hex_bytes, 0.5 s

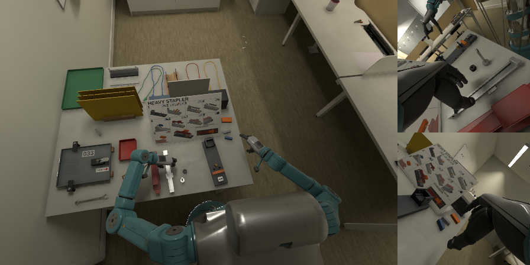R 305 973 392, -20 91 37, -44 -42 79, 56, tips 15 -2 125, 15 96 125, 6 43 74. L -129 1058 279, 0 100 0, -97 0 -23, 39, tips 15 -20 124, 21 -74 125, 4 -74 125. Base. Camera 1966, 4 91 42, 100 -5 0

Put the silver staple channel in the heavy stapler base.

8008008008008008006AC8008008008008008008008008008658039988107E8800A137FE7D680080182780080081B801800800800
